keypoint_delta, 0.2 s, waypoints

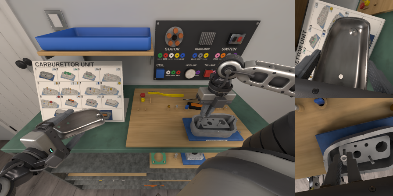R 247 341 304, 0 100 0, 100 0 0, 12. L -258 314 231, 18 20 96, 11 97 -23, 89. Base. Head -33 40. Camera 450, 0 64 77, 100 0 0

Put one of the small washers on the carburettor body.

R502505502504500498495500498 L500500500499490502501509497
